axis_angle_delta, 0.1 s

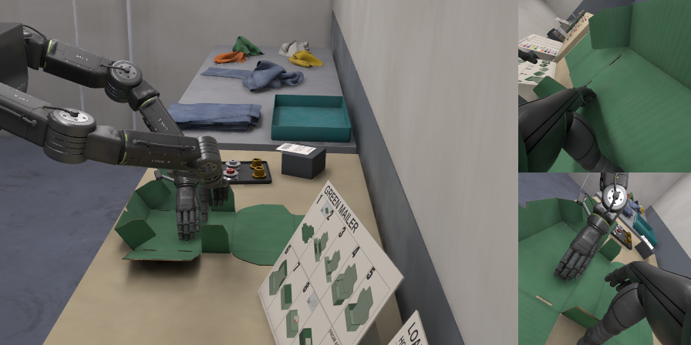R 613 -147 118, 1 0 -100, 15 99 0, 81, tips 13 -10 103, 18 89 104, 3 89 105, -10 87 103, -24 85 87. L 537 -9 -3, 1 -2 -100, -7 100 -2, 81, tips 13 31 88, 18 -110 89, 3 -111 90, -10 -111 87, -26 -104 71. Base. Camera 677 -1642 787, 4 93 -36, 100 -3 2

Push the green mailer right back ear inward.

right position: 0.1 0.1 -0.5; rotation: -0.18 0.98 -0.05 0.1; gripper: 7.7; thumb: 0.0 0.5 0.1; index: 0.0 -0.5 0.1; middle: 0.0 -0.9 0.0; ring: 0.0 -0.5 0.0; little: 0.0 -0.1 0.1
left position: -0.5 0.3 -1.6; rotation: 0.58 0.34 -0.74 2.3; thumb: -0.3 -1.3 0.8; index: 0.0 0.0 0.0; middle: 0.6 2.7 1.0; ring: 0.0 0.0 0.0; little: 0.0 -0.1 0.0
base: 0.0 0.0 0.0
